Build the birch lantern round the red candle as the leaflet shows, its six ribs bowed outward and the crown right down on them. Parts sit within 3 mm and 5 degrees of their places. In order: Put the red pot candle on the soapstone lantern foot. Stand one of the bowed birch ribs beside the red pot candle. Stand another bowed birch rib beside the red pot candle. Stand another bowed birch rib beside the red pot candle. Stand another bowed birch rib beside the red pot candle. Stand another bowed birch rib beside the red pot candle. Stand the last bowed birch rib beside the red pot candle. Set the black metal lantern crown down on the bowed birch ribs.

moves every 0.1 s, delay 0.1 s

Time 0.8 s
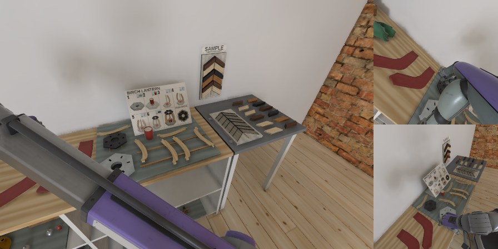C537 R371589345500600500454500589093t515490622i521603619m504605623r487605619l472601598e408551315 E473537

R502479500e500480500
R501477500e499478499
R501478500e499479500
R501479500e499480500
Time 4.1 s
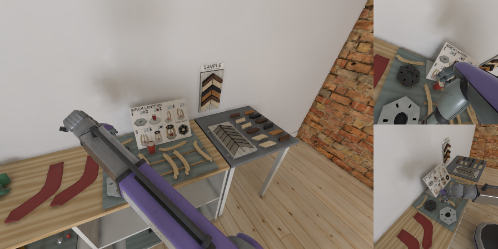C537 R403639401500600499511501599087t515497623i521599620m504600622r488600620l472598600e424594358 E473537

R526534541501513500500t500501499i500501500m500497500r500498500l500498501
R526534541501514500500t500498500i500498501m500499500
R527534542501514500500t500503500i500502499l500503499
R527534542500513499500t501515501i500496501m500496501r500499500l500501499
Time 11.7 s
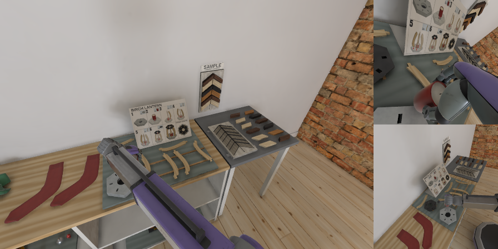C537 R415686403500600500562500578049t516515622i521577623m504580623r488573620l472574607e420634362 E473537

R470500456t500519496
R476502463
R485506476
R493509489r500497499
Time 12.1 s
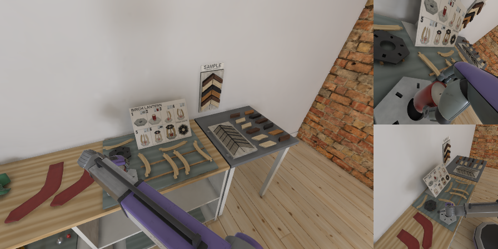C537 R407687392500600500561500579049t516515622i521577623m504580623r488573620l472574607e413635353 E473537

R498506497
hold
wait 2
R502499500
R503501501499500499500
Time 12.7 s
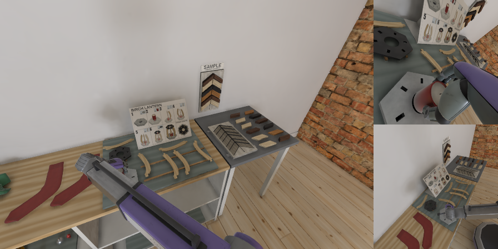C537 R406689391500600500561500579049t516515622i521577623m504580623r487573619l472574607e413636353 E473537

R503503502498500499500
R502503501
R502503500
R502502499
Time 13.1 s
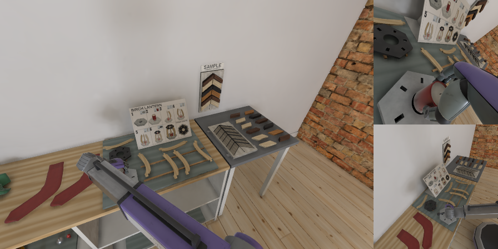C537 R406691392501600498561501579049t516515622i521577623m504580623r487573619l472574607e413638354 E473537

R501502499
R501502499
R501502500
R501501500
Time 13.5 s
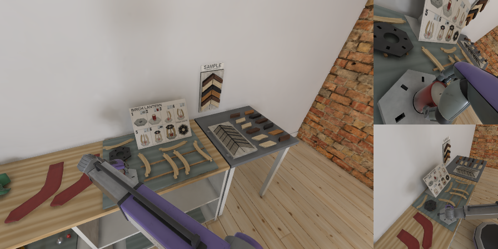C537 R407693391501600498561501579049t516515622i521577623m504580623r487573619l472574607e413639354 E473537

R501502500
R501503500
R501504500
R501503499
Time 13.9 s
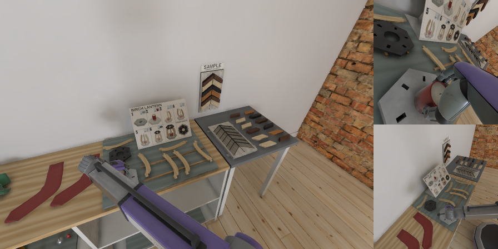C537 R406694392501600498561501579049t516515622i521577623m504580623r487573619l472574607e412641354 E473537

R501503499
R502503500
R502503500
R501502500
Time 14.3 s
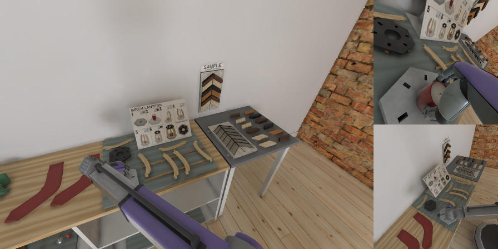C537 R407697392501600498561501579049t516515622i521577623m504579623r487573619l472574607e413643354 E473537

R501498500
hold
Rt500519496r501499500
hold
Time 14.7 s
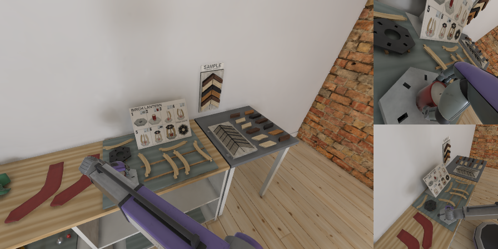C537 R406697392501600498561501579049t516515622i521577623m504579623r487573619l472574607e412642354 E473537

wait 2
R501499499t500517496i500492499m500492498
Rt500508499i500496500m500497499r500499500
Rt500499500i500501500m500501500r500501500
Rl500501500
Rm500501500r500501500
Rt500499500i500501500m500501500r500501500l500502500
Rt500498500i500502500m500502500r500502500l500503500
Rt500494500i500506500m500505500r500507500l500506499
Rt499493500i500509500m500507500r500513500l500510498
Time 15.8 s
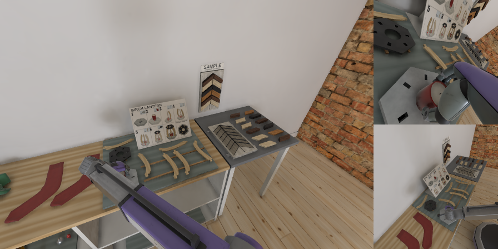C537 R406697392501600498561501579055t516512622i521580623m504582623r488575619l472577607e412642354 E473537

Rt499494500i500509500m500507500r500514500l500512497
Rl501509497
Rl500506498
hold
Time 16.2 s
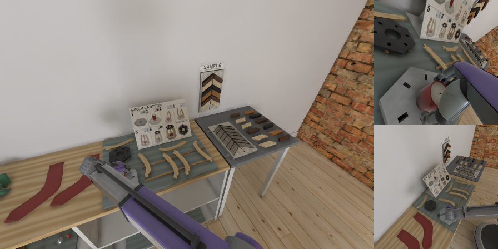C537 R406697392501600498561501579070t515505622i522590623m504590623r488590619l472589604e412642354 E473537

R501494500l500501500
R501487500
R502479500
R501472499
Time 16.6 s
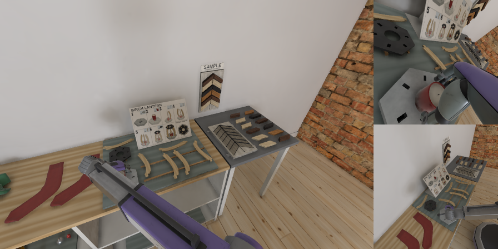C537 R406693392501600498561501579071t515505622i522590623m504590623r488590619l472591604e413638354 E473537

R501463499
R501456500500500499500
R501449500
R501445500
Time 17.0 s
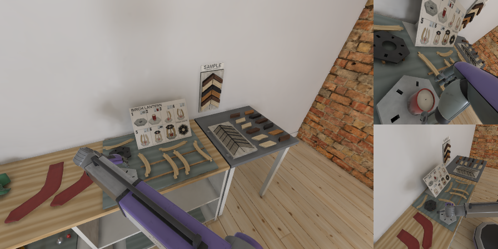C537 R406677392502600498561501579071t515505622i522590623m504590623r488590619l472591604e412623354 E473537

R501442500
R501442500
R501449500
R501456500
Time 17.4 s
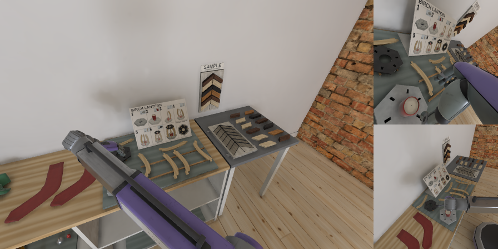C537 R406653392502600498561501579071t515505622i522590623m504590623r488590619l472591604e412603354 E473537

R501468500
R501479500
R501488500
hold
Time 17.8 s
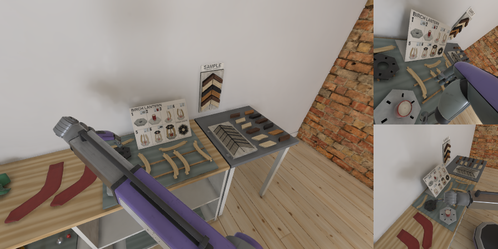C537 R406641392502600498561501579071t515505622i522590623m504590623r488590619l472591604e412595354 E473537

hold
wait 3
R502500500
hold
hold
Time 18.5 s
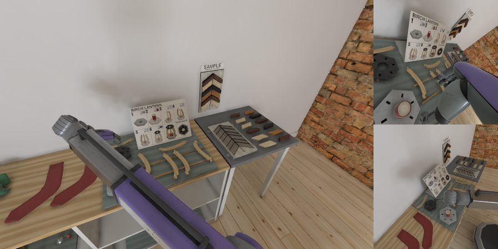C537 R406641392502600498561501579071t515505622i522590623m504590623r488590619l472591604e412595354 E473537

R501499500
B503503499
B509511497
B516520495
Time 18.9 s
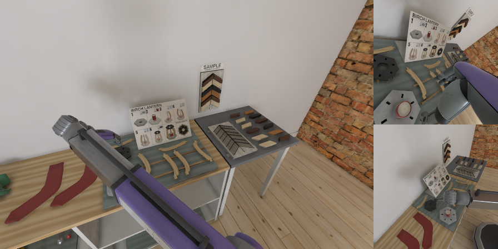C537 R405640393502600498562501579071t515505622i522590623m504590623r488590619l472591604e409595355 E473537

B524529493
B531537491
B536542489
B539546487
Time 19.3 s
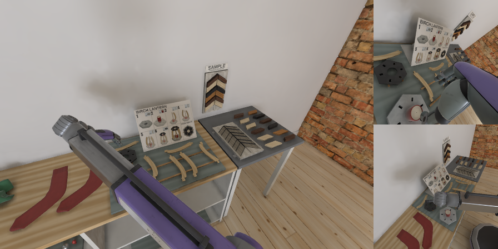C538 R400640389502600498563501578071t515505622i522590623m504590623r488590619l472591604e405595351 E473537

B541549487
B541549487
B540548487
B536544489
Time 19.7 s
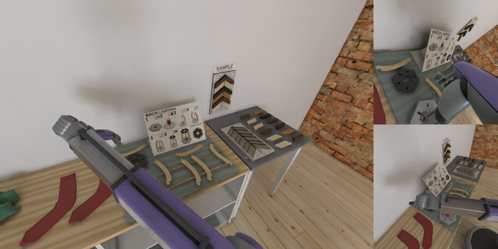C537 R399642394502600498562501578071t515505622i522590623m504590623r488590619l472591604e405596356 E473537

B533539490
B527532491
B520524494
B512514497
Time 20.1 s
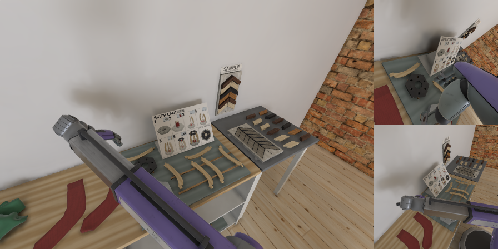C537 R401640393502600498562501578071t515505622i522590623m504590623r488590619l472591604e407594356 E473537

hold
hold
hold
hold
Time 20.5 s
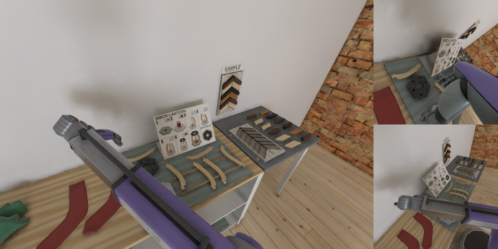C537 R405642389502600498562501579071t515505622i522590623m504590623r488590619l472591604e410596352 E473537

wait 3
Ri499500500
Rt500498500i498503500m500493499r500498500
Rt500493500i497507498m500477494r500481498l501491502
Rt500489500i496511497m501461483r501459486l504468500
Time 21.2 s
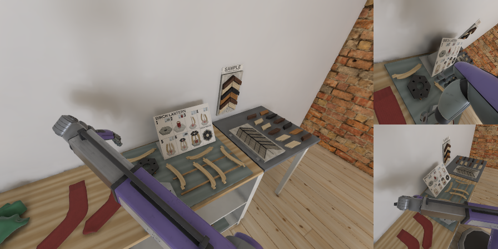C537 R404642389502600498562501579070t515504622i520592622m504586623r488589619l472591604e409596352 E473537

Rt500488500i496510497m502457468r502450469l507453487
Rm502469469r503462463l508454468
Rl504473470
Rr501494487l504490479
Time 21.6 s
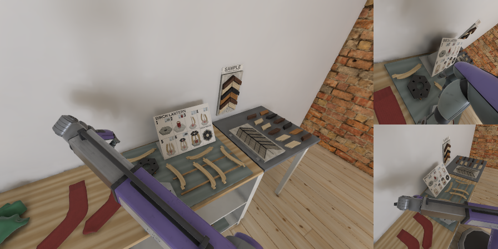C537 R404642389502600498562501579064t515491623i516602619m506539591r490535587l479538586e409596352 E473537

Ri500501500r501498495l502498495
R502501501500499500500i500499500l502499496
R503506505500496500500t500506501i500495502m500499499r500499497l502499496
R505514512500491500500t500502499i500499500m500500501r500499499l501500497
